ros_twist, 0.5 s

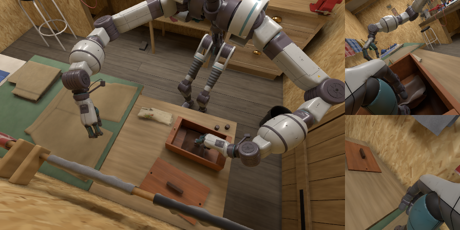R 912 -126 934, 9 10 -99, 67 73 13, 35, tips 21 30 153, 30 86 154, 5 85 154. L 637 336 843, 6 -33 -94, -21 92 -34, 16, tips 21 -40 152, 30 -74 155, 6 -78 155. Camera 974 356 1690, -40 -27 -88, -59 81 2

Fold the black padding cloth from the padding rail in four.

right_twist: {linear: {x: 0.000, y: 0.000, z: 0.000}, angular: {x: 0.00, y: 0.00, z: 0.00}}
right_gripper: {position: 0.035}
right_thumb: {thumb_x: 0.000, thumb_y: 0.000, thumb_z: 0.000}
right_index: {index_x: 0.000, index_y: 0.000, index_z: 0.000}
right_middle: {middle_x: 0.000, middle_y: 0.000, middle_z: 0.000}
left_twist: {linear: {x: -0.002, y: 0.001, z: 0.002}, angular: {x: 0.00, y: 0.00, z: 0.00}}
left_gripper: {position: 0.037}
left_thumb: {thumb_x: 0.001, thumb_y: 0.001, thumb_z: 0.000}
left_index: {index_x: 0.000, index_y: -0.012, index_z: 0.000}
left_middle: {middle_x: 0.000, middle_y: -0.001, middle_z: 0.000}
